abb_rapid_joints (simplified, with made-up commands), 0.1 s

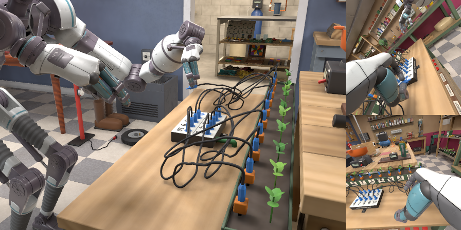R joints 61 65 -9 124 68 -65 67, 702 -296 196, 17 62 -76, 97 -25 1, 50, tips 21 9 154, 21 106 155, 9 55 93. L joints 71 34 -15 107 79 -78 -44, 762 161 100, 29 -26 -92, -22 92 -33, 1, tips 25 -41 134, 28 -68 136, 9 -56 78. Torso joints 284. Base. Camera 1084 -857 409, -35 86 -37, 93 37 0
T_ROB_R: MoveAbsJ [60.6,64.7,-8.7,123.9,68.2,-65.4,66.9], v10, fine, tool0;
T_ROB_R: g_MoveTo 50.4;
T_ROB_R: Set_thumb [21.4,9.4,153.6];
T_ROB_R: Set_index [21.4,106.0,154.8];
T_ROB_R: Set_middle [8.6,54.5,92.9];
T_ROB_L: MoveAbsJ [70.6,34.1,-14.6,106.7,79.3,-78.3,-43.5], v10, fine, tool0;
T_ROB_L: g_MoveTo 0.8;
T_ROB_L: Set_thumb [25.2,-40.9,134.1];
T_ROB_L: Set_index [27.9,-68.1,135.6];
T_ROB_L: Set_middle [8.7,-56.1,78.4];
Set_torso [283.7];
Set_base [0.0,0.0,0.0];

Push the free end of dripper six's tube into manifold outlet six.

T_ROB_R: g_MoveTo 50.0;
T_ROB_R: Set_thumb [21.9,9.0,153.2];
T_ROB_R: Set_middle [8.6,54.6,92.3];
T_ROB_L: MoveAbsJ [70.4,34.5,-15.9,107.8,74.8,-78.7,-35.1], v100, fine, tool0;
T_ROB_L: g_MoveTo 0.5;
T_ROB_L: Set_thumb [26.0,-48.0,130.8];
T_ROB_L: Set_index [28.8,-61.8,132.3];
T_ROB_L: Set_middle [8.7,-56.1,78.3];
